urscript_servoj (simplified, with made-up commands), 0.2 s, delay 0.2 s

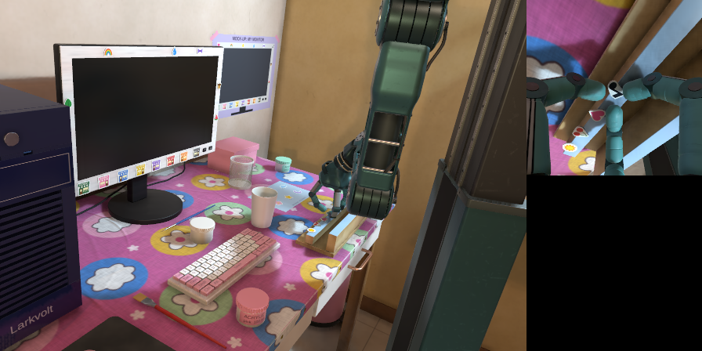R joints 91 -5 111 38 -93 113, 143 -288 40, 0 0 -100, -96 29 0, 21, tips 0 -19 136, 16 9 136, -17 10 136. Torso joints 688. Base. Camera 188 798 548, 14 -92 -36, -98 -19 11
servoj([1.5905, -0.0840, 1.9448, 0.6713, -1.6215, 1.9648])
rq_move(218)
set_thumb([0.000, -0.019, 0.136])
set_index([0.016, 0.009, 0.136])
set_middle([-0.017, 0.010, 0.136])
set_torso([0.688])
set_base([0.000, 0.000, 0.0000])

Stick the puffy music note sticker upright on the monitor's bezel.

servoj([1.5928, -0.0861, 1.9179, 0.6708, -1.5999, 1.9437])
rq_move(217)
set_thumb([0.000, -0.020, 0.137])
set_base([0.000, 0.000, 0.0002])
